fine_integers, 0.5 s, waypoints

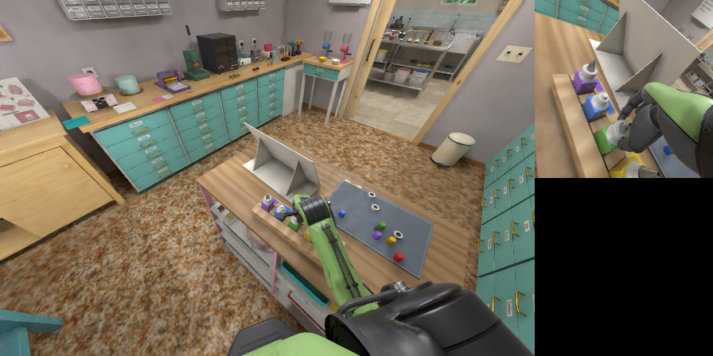R 449 -241 119, 0 0 -100, 94 -35 0, 14, tips 6 26 125, 22 65 126, 7 45 69, -11 42 61. Base. Head -17 46. Camera 127 -24 709, 66 -21 -72, -30 -95 0
44858,-24150,11865,-25840,-17859,-6,1370,633,2633,12458,2202,6494,12569,653,4511,6888,-1060,4213,6149,0,0,0,-3014,8006

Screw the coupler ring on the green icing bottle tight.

44822,-24203,11927,-25912,-17739,-25,2061,1501,2058,12386,1478,7092,12494,652,4510,6809,-1059,4211,6158,5,0,-8,-3008,8004
